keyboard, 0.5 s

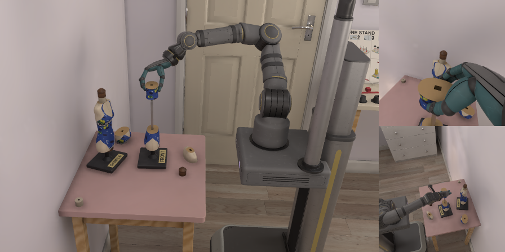R -118 580 1283, -9 80 -60, -99 0 14, 37, tips 12 12 105, 20 61 106, 5 62 105. Base. Camera 1627, 1 50 87, 100 -3 0

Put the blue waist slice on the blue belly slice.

> f50 x15
